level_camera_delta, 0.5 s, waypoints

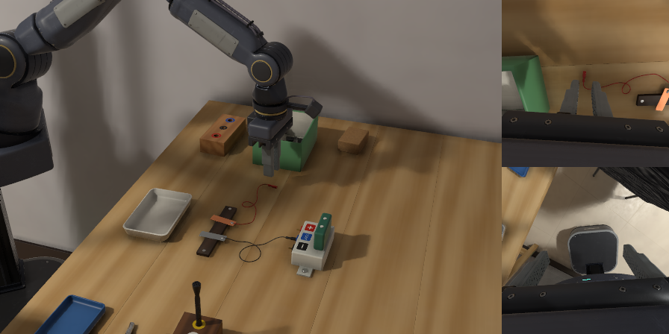R -506 449 823, 0 100 0, -94 0 -35, 110. L 42 674 1082, 3 100 -1, -44 0 -90, 18. Camera 724, 0 53 85, 100 0 0

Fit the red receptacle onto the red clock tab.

R500500500500500500500 L497537504500503500500
